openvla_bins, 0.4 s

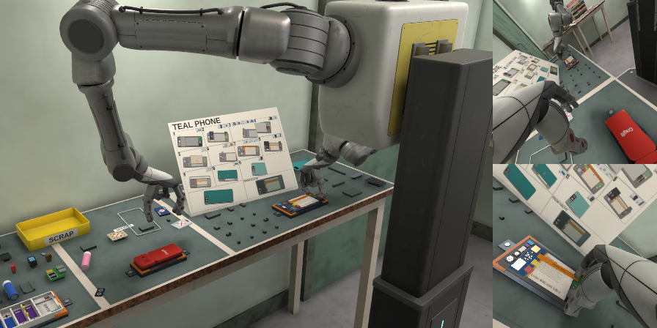R 222 103 1571, 8 96 25, -63 -15 77, 14, tips 16 30 122, 17 73 124, 7 47 80, -11 44 71. L -223 134 1277, -2 93 37, -77 22 -59, 63, tips 12 -11 134, 25 -91 135, 6 -90 135, -11 -43 72. Base. Camera 697, 2 -93 -37

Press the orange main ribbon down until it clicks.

131 120 125 128 128 128 36 128 128 128 128 127 127 128 128 128 128 128 128 128 128 128 128 128 128 157 128 128 128 128 128 128 128 128 128 128 128 128 128 128 128
